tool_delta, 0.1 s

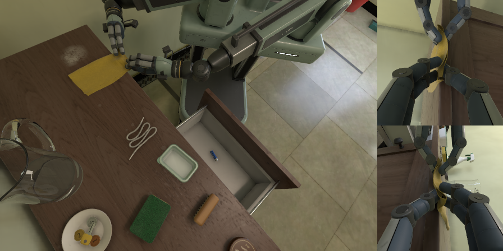R -175 530 473, 23 5 -97, -7 -100 -6, 0, tips 0 -7 147, 12 7 148, -12 6 148. L -129 529 422, -98 14 12, 16 98 13, 0, tips 0 6 147, 12 -6 148, -12 -6 148. Camera 759, 13 92 36, 99 -14 0

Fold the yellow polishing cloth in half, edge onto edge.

R500504500501500503500t500511495i500493496m500492496 L501496499498500498500t500491496i500508497m500507497
